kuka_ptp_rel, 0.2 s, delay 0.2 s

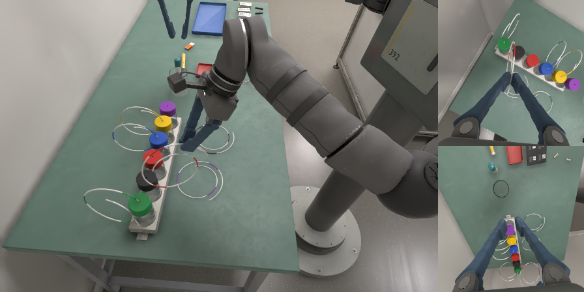R joints 95 37 -76 62 137 -136 4, 650 -334 1093, -1 0 -100, -95 31 0, 20. L joints 81 18 -69 82 94 -115 -83, 690 69 1040, 44 3 -90, 5 -100 0, 2. Camera 727 450 1490, -18 -61 -77, -97 24 3

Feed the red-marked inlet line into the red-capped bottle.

R: GRIP(20.6)
L: PTP_REL {A1 0.10, A2 -4.19, A3 1.64, A4 -8.84, A5 -4.82, A6 9.87, A7 -14.49}
L: GRIP(0.1)
